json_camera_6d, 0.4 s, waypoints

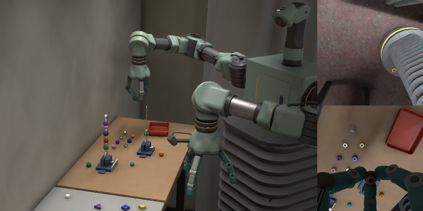R -84 -33 2055, -2 94 34, 97 10 -22, 14, tips 0 -14 146, 14 8 146, -13 7 147. L 124 204 1349, -2 94 34, -51 -30 81, 142, tips 0 82 147, 71 -41 147, -71 -41 147. Base. Camera 844, 2 -94 -34
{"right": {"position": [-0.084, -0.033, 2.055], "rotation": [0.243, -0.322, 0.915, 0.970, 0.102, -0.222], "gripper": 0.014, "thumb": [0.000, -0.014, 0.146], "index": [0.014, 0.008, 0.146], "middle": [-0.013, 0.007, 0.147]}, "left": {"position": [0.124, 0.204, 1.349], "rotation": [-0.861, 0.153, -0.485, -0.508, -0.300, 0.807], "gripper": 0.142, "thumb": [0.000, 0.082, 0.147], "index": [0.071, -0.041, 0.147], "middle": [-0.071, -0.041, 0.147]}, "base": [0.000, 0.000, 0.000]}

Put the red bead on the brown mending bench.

{"right": {"position": [-0.098, 0.058, 2.131], "rotation": [0.245, -0.321, 0.915, 0.969, 0.109, -0.221], "gripper": 0.001, "thumb": [0.000, -0.007, 0.143], "index": [0.002, 0.003, 0.140], "middle": [-0.001, 0.000, 0.140]}, "left": {"position": [0.124, 0.203, 1.349], "rotation": [-0.861, 0.152, -0.485, -0.508, -0.301, 0.807], "gripper": 0.142, "thumb": [0.000, 0.082, 0.147], "index": [0.071, -0.041, 0.147], "middle": [-0.071, -0.041, 0.147]}, "base": [0.000, 0.000, 0.000]}
